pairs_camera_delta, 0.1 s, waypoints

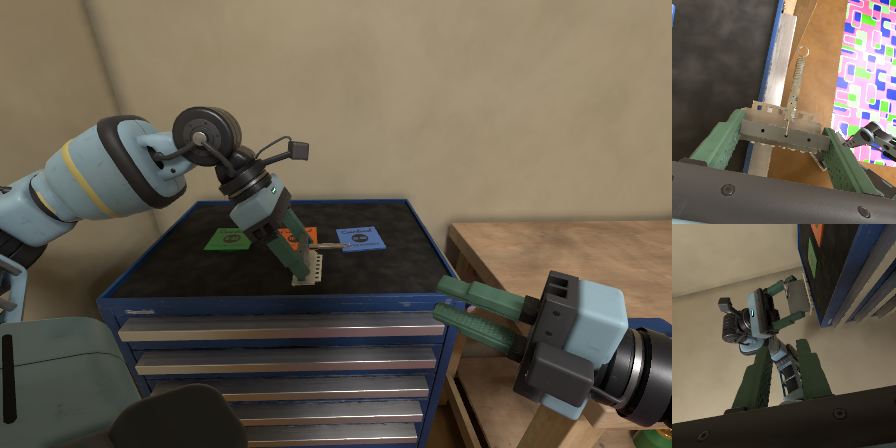R 118 80 300, -79 -24 56, 4 90 44, 26. L -52 46 444, 52 76 38, 1 44 -90, 74. Camera 371, 0 -89 -46

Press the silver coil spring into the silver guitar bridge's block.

R: position x=+0 y=+0 z=+0 rotation rx=+0.5 ry=+0.0 rz=-0.5 | L: position x=-20 y=-5 z=+20 rotation rx=-0.4 ry=-15.5 rz=-7.1 grip=-10
